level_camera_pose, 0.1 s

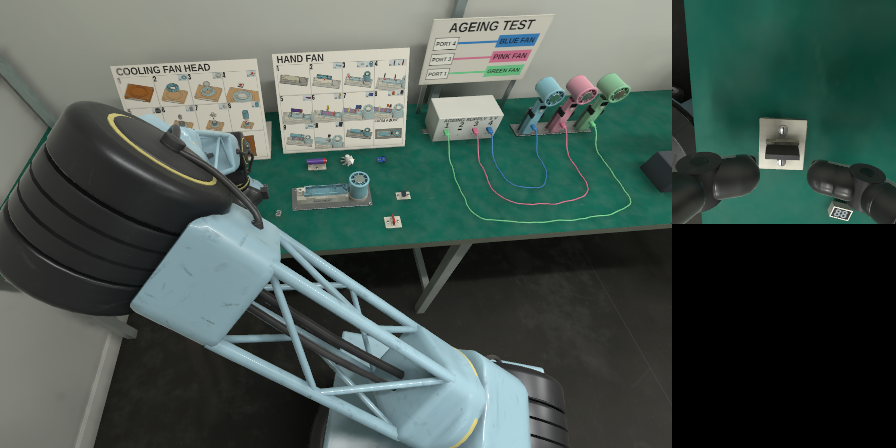R -231 757 496, 0 100 1, -9 -1 100, 30, tips 0 -28 158, 30 124 157, 0 25 160, -30 124 158. Camera 796, 0 83 55, 100 0 0
R442689374500600501491499600030t500500500i500500500m500500500r500500500

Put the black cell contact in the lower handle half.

R442692374500600501491499600030i500500501r500501499
